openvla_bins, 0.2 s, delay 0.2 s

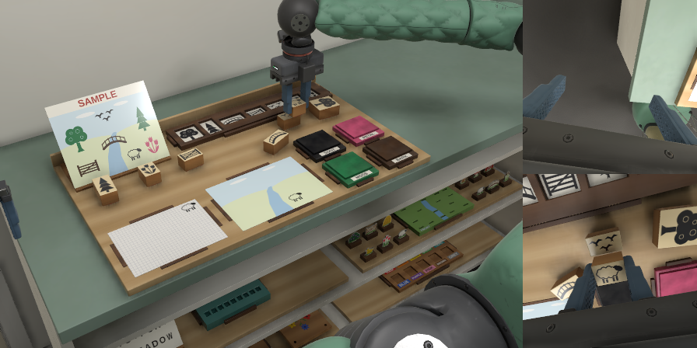R 78 -157 1275, 1 80 59, 84 -33 43, 36. L -425 99 828, 1 80 60, 90 -26 34, 110. Base. Camera 719, -1 -80 -60

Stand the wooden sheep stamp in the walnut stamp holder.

130 109 159 128 128 128 61 128 128 128 128 128 128 255 128 128 128
